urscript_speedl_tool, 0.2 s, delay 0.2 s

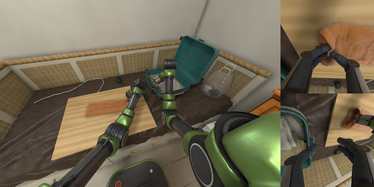R 136 527 630, -49 86 14, -77 -35 -53, 52, tips 0 -35 145, 12 34 147, -12 34 147. L -71 654 527, 0 98 20, -99 3 -16, 0, tips 0 11 145, 12 -2 146, -12 -3 146. Base. Head -18 46. Camera 722, 0 72 69, 100 0 0

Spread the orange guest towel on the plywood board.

speedl(in_tool([0.000, 0.000, 0.000, 0.00, 0.00, 0.00]), a=5) # right
rq_move(150) # right
set_thumb([0.000, 0.000, 0.000]) # right
set_index([0.000, 0.000, 0.000]) # right
set_middle([0.000, 0.000, 0.000]) # right
speedl(in_tool([-0.006, 0.010, -0.033, 0.14, -0.05, 0.02]), a=5) # left
rq_move(255) # left
set_thumb([0.000, 0.000, 0.000]) # left
set_index([0.000, 0.000, 0.000]) # left
set_middle([0.000, 0.000, 0.000]) # left
set_base([0.000, 0.000, 0.00])
set_head([0.00, 0.00])
